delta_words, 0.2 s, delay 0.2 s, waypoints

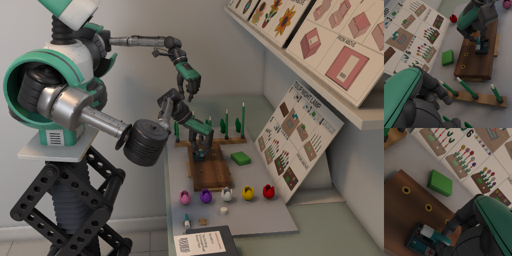R 20 650 1260, 1 99 -13, 100 0 7, 3, tips 15 33 124, 16 57 125, 7 45 63, -10 43 56, -22 41 51. L -35 539 1512, -6 100 -7, -68 1 73, 12, tips 15 -28 124, 15 -66 125, 6 -44 74, -10 -40 66, -22 -39 60. Base. Camera 723, -1 40 91, 100 2 0

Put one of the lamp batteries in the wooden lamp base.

R down 7 away 1 tipaway 1 close 3t501511497i502490496m500500500r500500500l500500500 L right 0 tipaway 0 open 1t500501500i500500500m500500500r500499500l500501500 B500500500
